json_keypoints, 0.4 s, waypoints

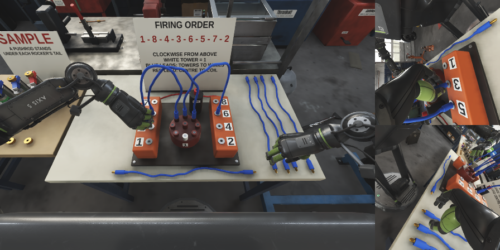R 278 -321 911, 1 -1 -100, 0 100 -1, 40, tips 15 19 124, 24 74 125, 6 74 125, -10 40 66, -21 39 59. L 397 135 983, 41 -42 -81, 82 57 11, 2, tips 23 -37 125, 23 -60 127, 6 -47 125, -10 -44 55, -22 -42 50. Base. Head 0 57. Camera 90 -2 1430, 54 0 -84, 0 -100 0
{"right": {"points": [277.7, -320.4, 1030.8, 278.4, -351.3, 911.0, 278.6, -291.0, 910.6], "thumb": [15.0, 19.0, 124.2], "index": [23.8, 74.2, 125.5], "middle": [6.2, 74.5, 125.2], "ring": [-9.8, 40.0, 65.9], "little": [-20.9, 39.2, 59.4]}, "left": {"points": [347.8, 185.9, 1080.6, 405.4, 141.1, 984.6, 387.7, 128.9, 982.2], "thumb": [22.5, -36.9, 124.6], "index": [23.3, -60.2, 127.0], "middle": [6.0, -46.9, 125.4], "ring": [-9.7, -43.7, 55.0], "little": [-21.8, -42.4, 50.4]}, "base": [0.0, 0.0, 0.000], "head": [0.000, 0.999]}

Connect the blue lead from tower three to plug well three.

{"right": {"points": [278.1, -320.4, 1030.9, 279.2, -350.8, 911.0, 279.0, -290.5, 910.9], "thumb": [15.0, 19.3, 124.0], "index": [23.9, 74.9, 125.1], "middle": [6.2, 74.4, 125.2], "ring": [-9.9, 39.9, 65.9], "little": [-21.2, 39.1, 58.4]}, "left": {"points": [349.2, 186.3, 1079.4, 408.2, 143.5, 983.2, 386.9, 128.7, 980.2], "thumb": [15.2, -31.9, 123.5], "index": [23.9, -63.9, 125.5], "middle": [6.0, -63.9, 126.4], "ring": [-10.0, -39.7, 63.9], "little": [-21.1, -39.9, 56.9]}, "base": [0.7, 0.0, 0.000]}
